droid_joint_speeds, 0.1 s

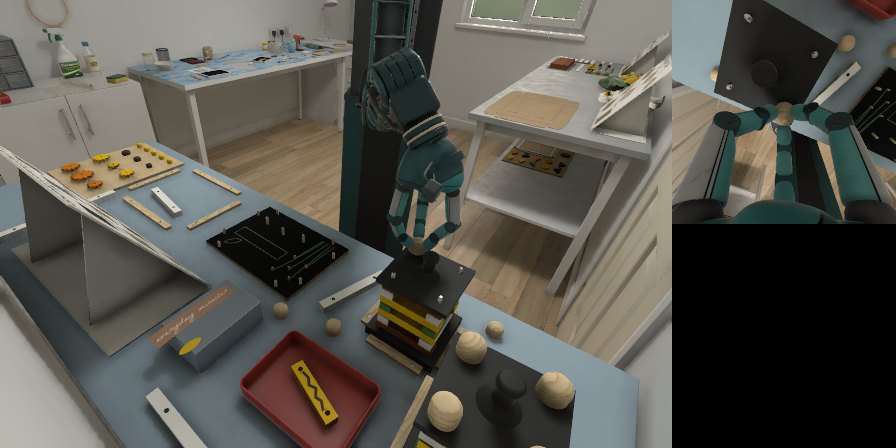R joints -9 4 118 31 -88 136, 434 117 160, 11 4 -99, -49 -87 -8, 18, tips 0 -17 153, 15 9 153, -15 9 153. Torso joints 798. Base. Camera 900 75 501, -80 -16 -58, -23 97 3

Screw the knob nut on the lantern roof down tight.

[-0.40, -0.10, 0.14, -1.36, 0.48, 1.98, 0.98, 0.000, 0.000, 0.000, -0.012, -0.001, -0.001, 0.019, -0.009, -0.009, 0.000, 0.000, 0.000, 0.00]
